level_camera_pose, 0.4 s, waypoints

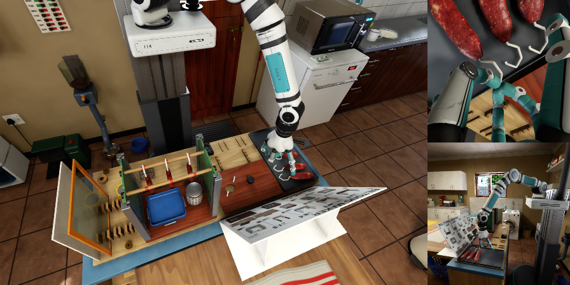R 284 700 520, 1 100 -3, -94 0 -35, 1, tips 0 -9 133, 95 -31 142, 6 6 132, -6 6 131, -101 -33 139. Base. Camera 757, 3 76 65, 100 -4 0
R571675380501600497406500465001t500500500i500500500m500500500r500500500l500500500 B500500500

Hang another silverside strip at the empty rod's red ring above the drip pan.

R580660383501600497406500465000t500504497i497501502m498499499r502499499l501500501
